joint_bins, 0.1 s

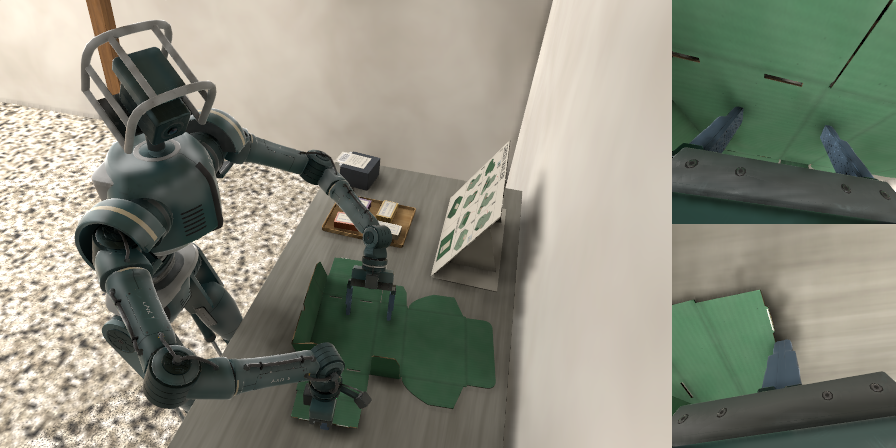R joints 75 46 -96 85 79 -72 37, 497 -268 29, 1 -1 -100, 9 -100 1, 0. L joints 59 33 -77 78 89 -58 130, 517 91 18, 5 -50 -86, 100 9 0, 100. Torso joints 421. Base. Camera 678 -941 1136, -19 76 -62, 97 26 2

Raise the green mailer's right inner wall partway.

131 128 130 131 129 123 131 0 128 128 128 128 128 128 128 232 128 128 128 128
